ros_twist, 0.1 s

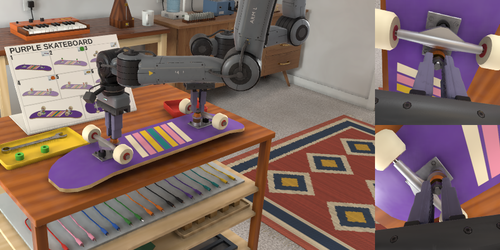R 261 -25 847, 0 0 -100, 83 55 0, 16. L 419 265 847, 0 0 -100, 89 -46 0, 16. Base. Camera -157 1337 1411, 29 -87 -40, -94 -33 4

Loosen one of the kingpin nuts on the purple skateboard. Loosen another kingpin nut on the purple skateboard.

right_twist: {linear: {x: 0.000, y: 0.000, z: 0.000}, angular: {x: 0.00, y: 0.00, z: 2.08}}
right_gripper: {position: 0.000}
left_twist: {linear: {x: -0.001, y: 0.002, z: 0.004}, angular: {x: -0.01, y: 0.00, z: 2.04}}
left_gripper: {position: 0.000}
cmd_vel: {linear: {x: 0.000, y: 0.000}, angular: {z: 0.00}}
